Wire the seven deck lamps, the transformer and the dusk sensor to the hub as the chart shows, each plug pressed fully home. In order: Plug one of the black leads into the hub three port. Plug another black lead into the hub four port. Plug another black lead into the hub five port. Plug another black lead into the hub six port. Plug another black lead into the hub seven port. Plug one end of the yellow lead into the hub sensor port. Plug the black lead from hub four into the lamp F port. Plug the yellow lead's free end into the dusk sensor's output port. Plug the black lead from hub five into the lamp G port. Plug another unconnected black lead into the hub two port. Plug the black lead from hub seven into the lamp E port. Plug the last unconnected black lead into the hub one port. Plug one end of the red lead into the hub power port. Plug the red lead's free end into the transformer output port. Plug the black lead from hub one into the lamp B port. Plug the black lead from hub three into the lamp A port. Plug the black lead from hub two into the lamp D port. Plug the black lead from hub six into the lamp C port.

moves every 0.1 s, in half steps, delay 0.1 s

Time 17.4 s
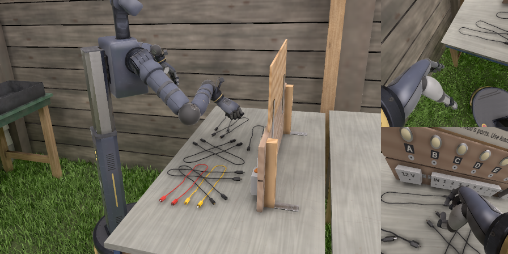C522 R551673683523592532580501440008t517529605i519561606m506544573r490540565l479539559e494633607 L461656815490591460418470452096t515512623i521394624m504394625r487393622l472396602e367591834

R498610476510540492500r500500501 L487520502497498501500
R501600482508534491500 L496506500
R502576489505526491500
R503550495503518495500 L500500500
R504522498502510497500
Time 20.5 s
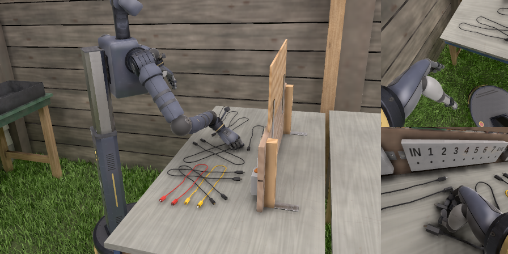C522 R556709680540587529556502417002t518534605i519558606m506544572r490540564l478540558e485650619 L458660815490590458418469452096t515512623i521394624m504394625r487393622l472396602e365587833

Rm500500497r500500497l501501498
Ri504483490m500500497l501501498
Ri504482490m500500497r500500497l500500498
Rm500500497r500500497l500500498
R501500498
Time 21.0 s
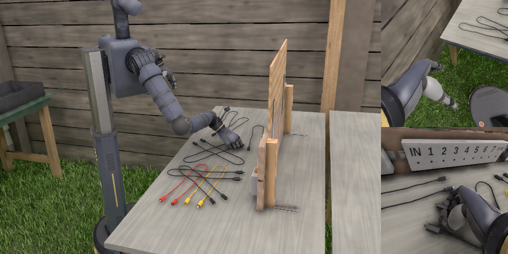C522 R556709680540587529556502417001t518535606i519558606m506544568r490540561l479540555e485651619 L458660815490590458418469452096t515512623i521394624m504394625r487393622l472396602e365587833

R501494498m500500497r500501497l500501498
R500482500
R497466501500504500500t502516491i503485492m500500497l500501498
R493446500503512502500t501511494i502489495m500500497r500501498l500501498
R487430499506520506500t501508495i501492496m500501498e510494499
